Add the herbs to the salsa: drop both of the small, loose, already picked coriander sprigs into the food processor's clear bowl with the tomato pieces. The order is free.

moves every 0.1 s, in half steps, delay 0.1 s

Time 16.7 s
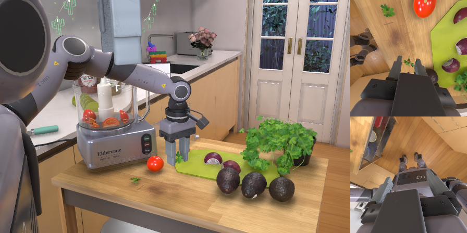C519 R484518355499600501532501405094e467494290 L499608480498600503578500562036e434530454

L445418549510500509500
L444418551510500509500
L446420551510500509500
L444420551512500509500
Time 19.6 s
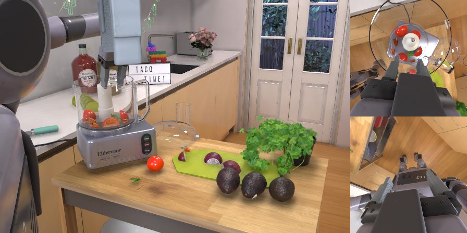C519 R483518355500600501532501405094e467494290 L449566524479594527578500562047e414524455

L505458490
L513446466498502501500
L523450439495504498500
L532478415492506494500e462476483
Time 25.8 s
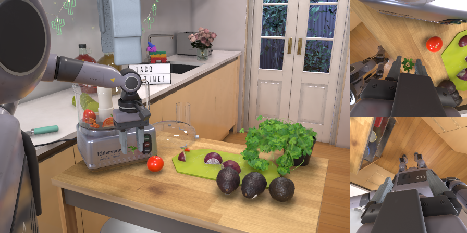C519 R483518355500600501532501405094e467494290 L467609490499600501592500540039e402538462

L501474502
L501452502
L499436503
L496416508503500501500
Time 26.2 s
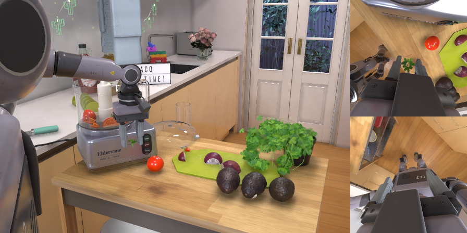C519 R483518355499600501532501405094e467494290 L467598490499600502592500540039e402535461

L494402513505500502500
L491396516508500504500
L490396518508498504500
L486398526508500504500
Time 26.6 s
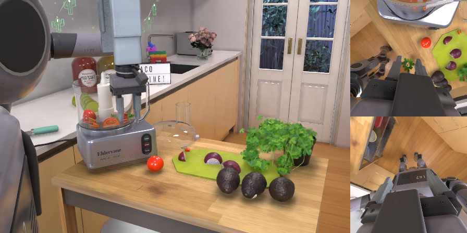C519 R483518355499600501532501405094e467494290 L465578493498600506592500540039e402527457

L481400532508500506500
L473408545510500505500
L465422557510500505500
L453448571510500505500
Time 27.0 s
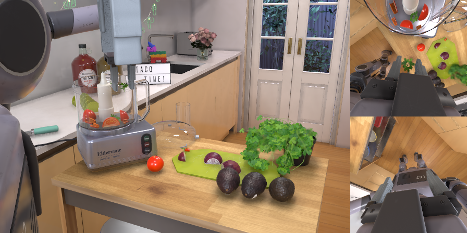C519 R483518354499600501532501405094e467494290 L459559502495599513592500540039e406521453

L446472582508500506500
L445502585508500504500
L450524577505500502500
L463542553
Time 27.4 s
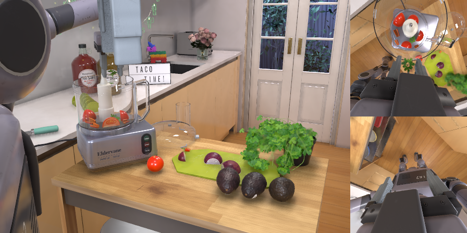C519 R483518355500600501532501405094e467494290 L448557519493598517592500540039e410524455

L481550530503500501500
L494540513
L499526503
L500512500
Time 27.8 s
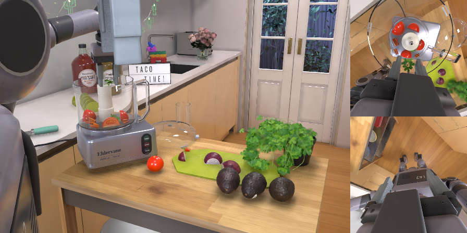C519 R483518355500600501532501405094e467494290 L446566523492598518592500540039e407527457

hold
hold
hold
L500500500500500500510
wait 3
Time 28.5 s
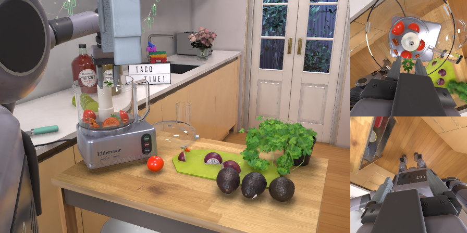C519 R483518355499600501532501405094e467494290 L446566523492598518592500540040e407527457

hold
hold
L499490498
L499470498
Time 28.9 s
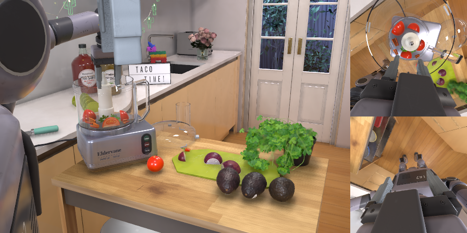C519 R483518355500600501532501405094e467494290 L446566523492598518592500540049e407527457

L497450486
L492436465
L485436439500500500511
L477446417
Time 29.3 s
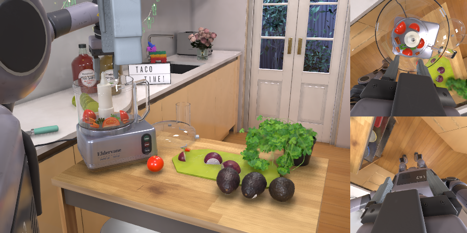C519 R484519355499600501532501405094e467494290 L445555518492598519592500540049e404522454

L475462411500500500519e426476469
L478474419e441472463
L485482438498498501512e460478470
L490488459
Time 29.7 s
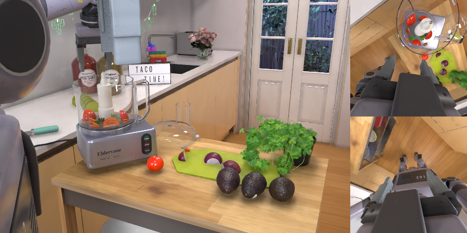C519 R483518355499600501532501405094e467494290 L440547501492598519592499540070e390517447

L495494479
hold
L499500498
hold
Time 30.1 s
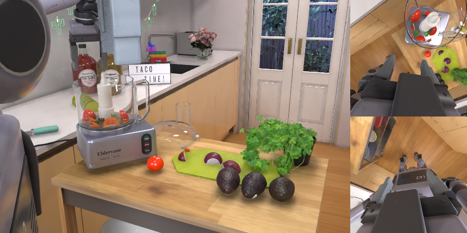C519 R483518355499600501532501405094e467494290 L438546497492598519591500540070e389516446

hold
hold
hold
hold
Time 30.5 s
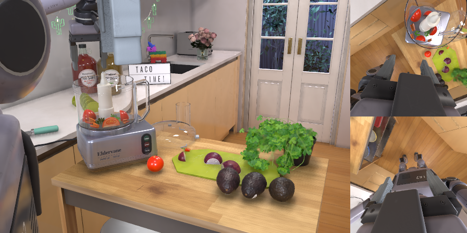C519 R483518355500600501532501405094e467494290 L438546497492598518592500540070e389516446

hold
hold
hold
hold
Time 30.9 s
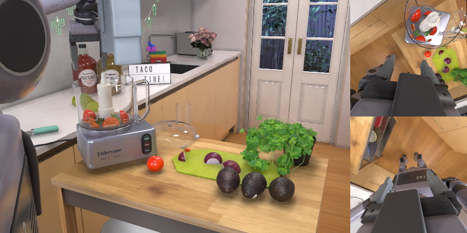C519 R483518355500600501532501405094e467494290 L438546497492598518592500540070e389517446

done
